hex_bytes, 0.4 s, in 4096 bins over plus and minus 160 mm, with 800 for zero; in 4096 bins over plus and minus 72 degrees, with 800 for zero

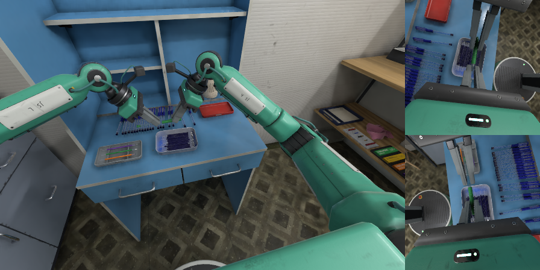R -93 363 457, -54 83 -13, -24 0 97, 9. L -159 363 441, 56 81 14, 25 0 -97, 8. Base. Camera 497, 0 70 71, 100 0 0

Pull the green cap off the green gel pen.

6847F96FE800800800FFB800800800800800800FF8800800800
